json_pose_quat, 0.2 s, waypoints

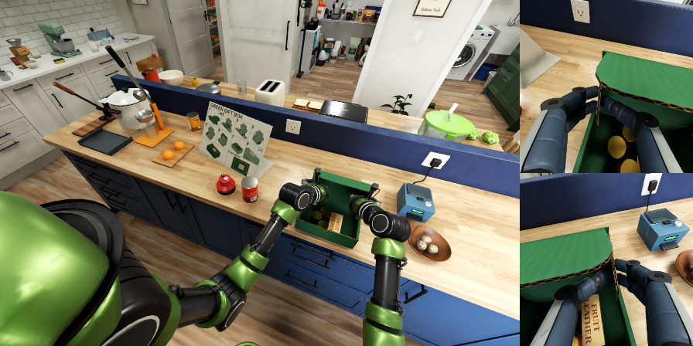R 719 -109 1084, 82 -11 -57, -13 -99 0, 0, tips 0 2 142, 12 17 146, -12 18 146. L 714 75 1082, 81 16 -57, 19 -98 0, 0, tips 0 -1 142, 12 -17 146, -12 -17 145. Base. Head 25 45. Camera 108 34 1718, 64 30 -71, 42 -91 0
{"right": {"position": [0.719, -0.109, 1.084], "rotation": [0.030, 0.883, -0.058, 0.464], "gripper": 0.000, "thumb": [0.000, 0.002, 0.142], "index": [0.012, 0.017, 0.146], "middle": [-0.012, 0.018, 0.146]}, "left": {"position": [0.714, 0.075, 1.082], "rotation": [0.044, -0.881, -0.085, -0.462], "gripper": 0.000, "thumb": [0.000, -0.001, 0.142], "index": [0.012, -0.017, 0.146], "middle": [-0.012, -0.017, 0.145]}, "base": [0.000, 0.000, 0.000], "head": [0.436, 0.784]}

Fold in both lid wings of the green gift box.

{"right": {"position": [0.709, -0.112, 1.081], "rotation": [0.028, 0.874, -0.061, 0.481], "thumb": [0.000, 0.006, 0.139], "index": [0.012, 0.008, 0.143], "middle": [-0.012, 0.011, 0.144]}, "left": {"position": [0.703, 0.078, 1.079], "rotation": [0.037, -0.872, -0.081, -0.482], "thumb": [0.000, -0.006, 0.139], "index": [0.012, -0.008, 0.143], "middle": [-0.012, -0.010, 0.143]}, "head": [0.434, 0.785]}
